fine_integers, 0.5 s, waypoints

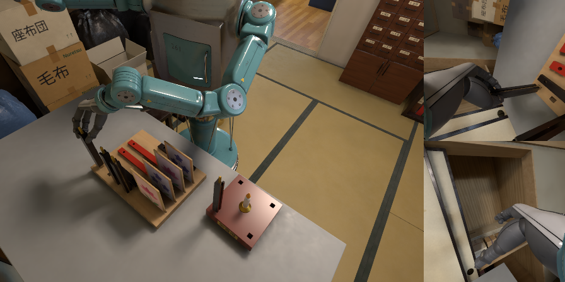R 525 -292 480, 85 26 -45, 44 -83 36, 96, tips 15 -12 123, 21 106 124, 4 106 125. L 614 -63 170, 60 -14 -79, 23 97 0, 12, tips 16 -33 124, 24 -60 126, 5 -60 125. Base. Camera 868 434 690, -59 -26 -77, -43 90 3
52541,-29198,48011,24640,9030,16102,9600,1503,-1201,12308,2122,10564,12425,404,10633,12533,61377,-6278,16993,2848,24656,-1017,1232,1555,-3306,12394,2361,-6048,12555,550,-6027,12468,0,0,0

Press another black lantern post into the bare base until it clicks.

52525,-29199,48017,24638,9030,16104,9600,1500,-1198,12309,2123,10560,12426,403,10630,12534,58995,-3453,25478,1757,24727,-640,0,1832,-5705,11433,2157,-4758,12120,558,-5029,11992,0,0,0
